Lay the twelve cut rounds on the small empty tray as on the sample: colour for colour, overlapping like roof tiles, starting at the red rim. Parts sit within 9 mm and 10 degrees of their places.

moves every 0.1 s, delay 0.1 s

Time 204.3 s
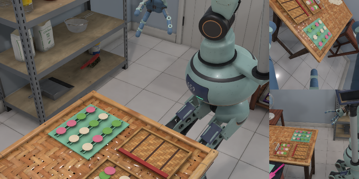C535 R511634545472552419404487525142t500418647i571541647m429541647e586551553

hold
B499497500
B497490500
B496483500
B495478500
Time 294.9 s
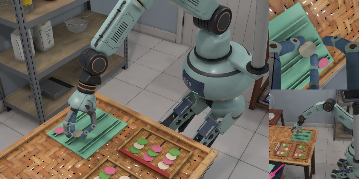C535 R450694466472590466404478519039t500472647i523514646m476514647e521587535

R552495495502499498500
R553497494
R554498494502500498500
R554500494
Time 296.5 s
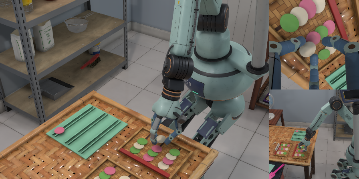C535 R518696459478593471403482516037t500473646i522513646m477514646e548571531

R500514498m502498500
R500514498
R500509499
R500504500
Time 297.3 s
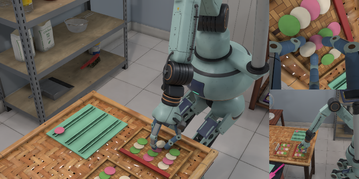C535 R518701459478593471403482516036t500473646i522513646m477514647e547574528

Rt501500500i499500500m500499500
R499500500t500499500i500501500m499500500
Rt500496500i502502500m497501500
Rt500494500i505503500m495503500
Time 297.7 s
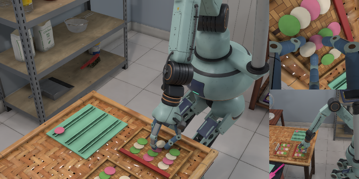C535 R518701459478593471403482516037t500473646i522513646m477514647e547574528

Rt500493500i506503500m494504500
Rt500493500m494503500
Rt500494500m495503500
Rt500495501m496502500
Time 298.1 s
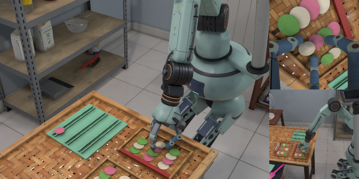C535 R518701459478593471403482516048t500467646i527516646m472517646e547574528

Rm497501500
R500500500t500499501i499499500m501499500
R500497499m502498500
R499493500t500501500
R493487501t500501500
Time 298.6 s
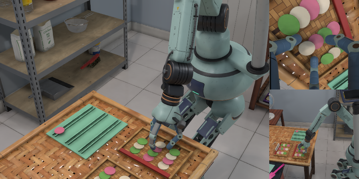C535 R518700459478593472403482516051t500465646i528516646m471517646e547573528

R484484503m501499500
R472486506499500501500t500501500i502501500m499500500
R463488508
R457491509499501501500
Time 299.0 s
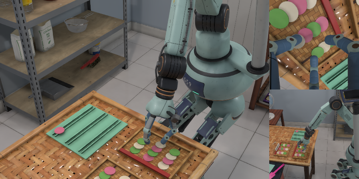C535 R511694460478593471403482516049t500466646i527516646m472516646e546571532

R454493509499501501500
R452495510499500501500
R451496510499500502500
R451497510499500502500
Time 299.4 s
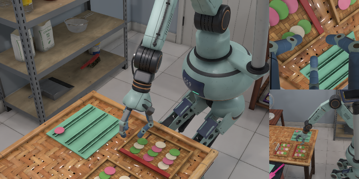C535 R492691464477592469403481517051t500466646i529517646m471516646e539572536

R452498510499500502500
R453499511499500501500
R452500511498500501500
R452501510498501502500
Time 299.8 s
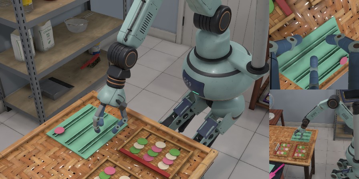C535 R471690469475591468404480518051t500466646i529517646m471516646e531576537

R452501510
R452502510499500502500
R452504510
R456505509499500501500
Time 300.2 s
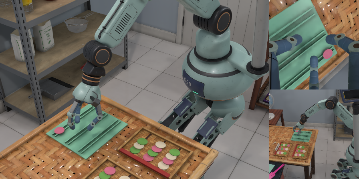C535 R449691473473590466404478519051t500466646i529517646m471516646e521584539

R461507508498501501500
R470508507
R480508505
R491506502500500501500
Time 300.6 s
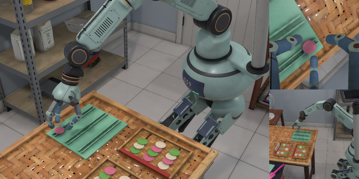C535 R432693477472589464404478519051t500466646i529517646m471516646e513593539

R497502500
hold
hold
R500507500
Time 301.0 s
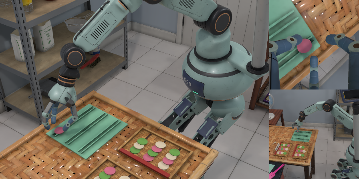C535 R430695477472589464405477519051t500466646i529517646m471516646e511595539

R500513500
R500514500
R500511500
R500507500
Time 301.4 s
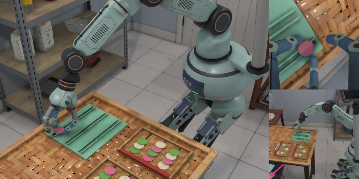C535 R430699477472589465405477519051t500466646i529517646m471516646e510597539

hold
hold
Rt500504501i496498501m504498501
hold
Ri496498500
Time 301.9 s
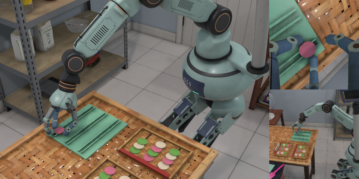C535 R430700477472589464405478520048t500468647i528516647m472516647e510598538

R499501500t500502499m502499499
Rt500503499i498499499m503499499
Ri498499499
R500500500
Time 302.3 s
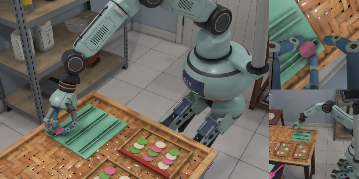C535 R430700477472589464405478520041t500470646i525514646m475514646e510598538

Ri499499500
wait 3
R500501500m500498500
hold
hold
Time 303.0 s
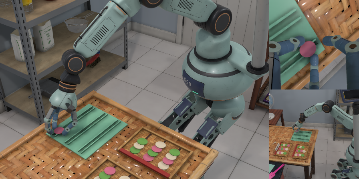C535 R430701477471589464405477519039t500471646i523513646m476514646e510598538

R500498500m501499500
R500494500
R504489499m502499499
R511485499
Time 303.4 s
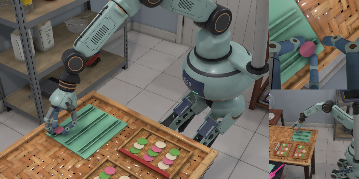C535 R430699477472589464405477519039t500472646i523513646m476514647e510597539

R521485498501500499500
R532487496
R541490494502500499500
R546492494502500498500
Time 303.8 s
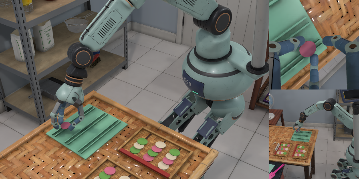C535 R439694476472589465404478519039t500471646i523513646m477514646e516589539

R547495494502499498500
R547497494502499498500
R548498494502500498500
R548499494t500501500
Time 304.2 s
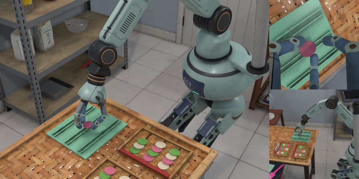C535 R459691473474591468404479518039t500471646i523513646m477514646e526579539

R547501494502500498500
R547502494m500499500
R548502494502499498500
R547503494502499498500
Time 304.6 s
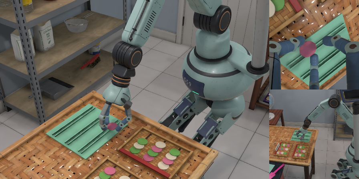C535 R480691471476592470404480518039t500472646i523513646m477514646e535573538

R545504495502500498500
R542506495
R535508496501500498500
R525509497
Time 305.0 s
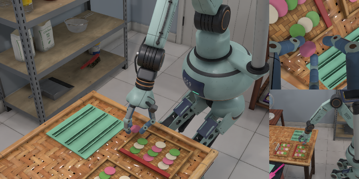C535 R500693469477593472403481517039t500472646i523513646m476514646e542570537

R515507498
R507504499
hold
hold
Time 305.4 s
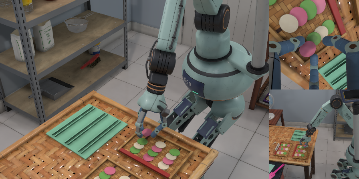C535 R507696468479594473403483517039t500472646i523513646m476514646e544570535

hold
R499507500
R499514499m501500500
R500514499
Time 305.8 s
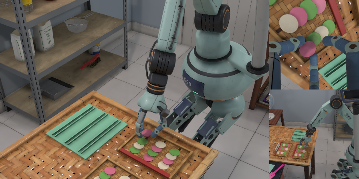C535 R507697468479594473403483517039t500472646i523513646m476514646e543571535

R500509500i499500500
R500504500
Rt500501500m500499500
R500501500
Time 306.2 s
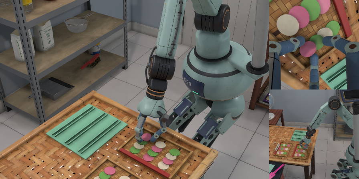C535 R507701468479594473403483517038t500472646i523513646m477514646e542573532

Rm501498500
Rm501499500
R500500500501500500500
Rt500499500i501501500m499501500
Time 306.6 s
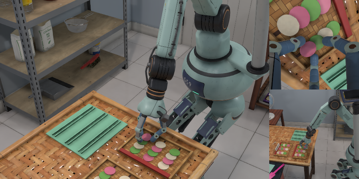C535 R507701468479594472403483517038t500473646i523513646m476514646e542573532

Rt500496500i503502500m497502500
Rt500495500i505503500m496503500
Ri504502500
Rt500496500m497501500
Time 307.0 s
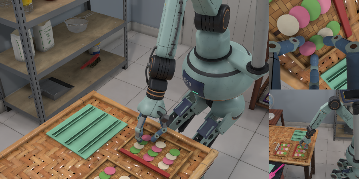C535 R507701468479594473403483516043t500470646i525515646m474516646e542573532

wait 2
Rt500498501
R500500500t500498501
R500497500
R500492500
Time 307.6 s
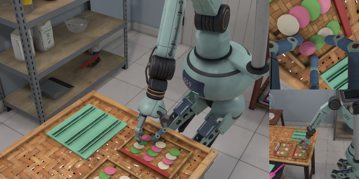C535 R507701468479594473403483516048t500467646i527516646m472517646e542573532

R501484499i501500500
R503478498t500501500i501501500
R508476496
R511478493i501501500m499500500
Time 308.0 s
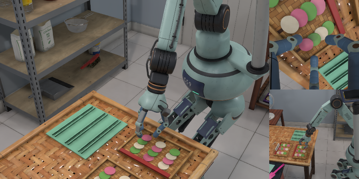C535 R508693467479594473403483517049t500466647i528516646m472517646e544570535

R508486495
hold
hold
Rt500499500
R501499499t500494500i506503500m495503500
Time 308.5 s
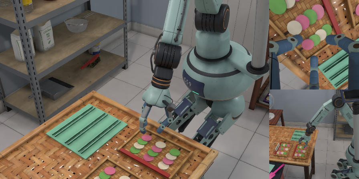C535 R511689466479594473403483516050t500467647i529517646m471517646e547567538

R506492497499502500500t500482500i516509500m485509500
R513483495498505499500t500471500i525514500m475515500
R519474493497508498500t500464500i531518500m468518500
R522470491497510498500t500469500i530517500m470517500
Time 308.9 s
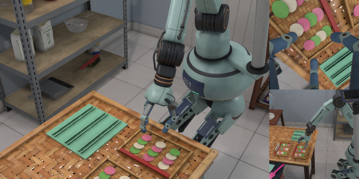C535 R513685464478594473403484520080t500451647i541524647m459524647e549565539

R525466489497511497500t500482500m480511499
R526465489496511497500t500492500
R525466490496510497500t500495499
R523469491497509497500
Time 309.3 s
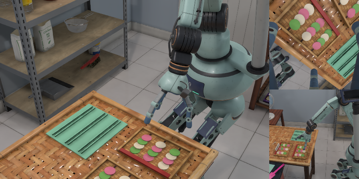C535 R524671460477593471407489536142t500421647i571541647m429541647e556560545

R518477492498507498500t500499499
R512483494498505499500
R506491497499503499500
hold
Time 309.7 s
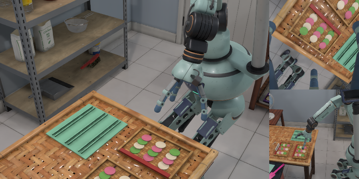C535 R532660457477593470412493546142t500418646i571541647m429541647e559557549

hold
hold
hold
hold
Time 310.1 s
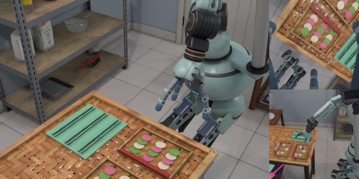C535 R533659457477593470412494547142t500418646i571541647m429541647e559557549

hold
hold
hold
hold
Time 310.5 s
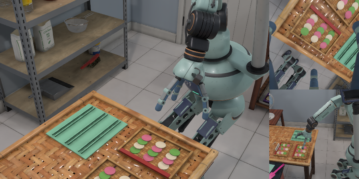C535 R533659457477593470412494547142t500418646i571541647m429541647e559557549

done
